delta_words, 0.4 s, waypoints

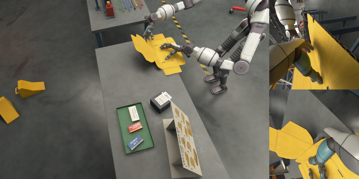R 51 1278 1497, 21 11 -97, -59 81 -3, 60, tips 22 17 153, 30 96 154, 5 100 155. L 185 1330 1375, -88 44 -17, 21 6 -98, 119, tips 22 15 151, 31 -131 153, 6 -130 154. Base. Camera 2149, -6 81 58, 100 8 0

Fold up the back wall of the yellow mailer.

R left 1 down 4 away 1 tipright 1 close 1t500500500i500501500m500497499 L right 1 down 13 near 1 ccw 1 tipright 1 close 10t504495501i503512504 B500500500
